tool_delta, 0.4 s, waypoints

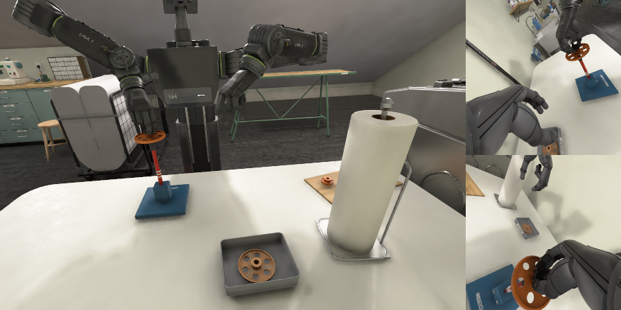R -258 209 608, -1 100 2, 52 2 -85, 18, tips 13 23 104, 21 51 106, 6 56 106, -8 34 49, -18 33 44. L -7 165 541, 0 100 0, 84 0 55, 38, tips 13 -14 105, 20 -64 106, 5 -64 105, -9 -34 56, -18 -32 50. Base. Camera 487, -2 45 89, 100 4 0

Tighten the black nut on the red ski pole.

R498500500499501623485t500511497i498491496m499488495r499501499l500501499 L500500500500500500501t500500500m500500500r500500500l500500499 B500500500
